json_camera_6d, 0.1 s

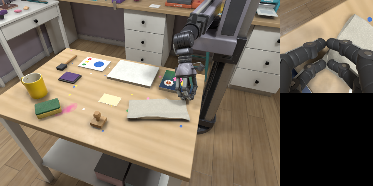R 211 17 812, 9 99 10, -76 14 -63, 0, tips 18 -8 146, 18 8 147, -18 9 147, -18 -8 147. Camera 1340, 1 -75 -66
{"arm": {"position": [0.211, 0.017, 0.812], "rotation": [0.639, 0.022, -0.769, -0.764, 0.135, -0.631], "gripper": 0.000, "thumb": [0.018, -0.008, 0.146], "index": [0.018, 0.008, 0.147], "middle": [-0.018, 0.009, 0.147], "ring": [-0.018, -0.008, 0.147]}}

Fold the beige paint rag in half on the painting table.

{"arm": {"position": [0.213, 0.017, 0.809], "rotation": [0.628, -0.004, -0.778, -0.768, 0.160, -0.620], "gripper": 0.006, "thumb": [0.018, -0.013, 0.146], "index": [0.018, 0.013, 0.147], "middle": [-0.018, 0.014, 0.146], "ring": [-0.018, -0.014, 0.146]}}
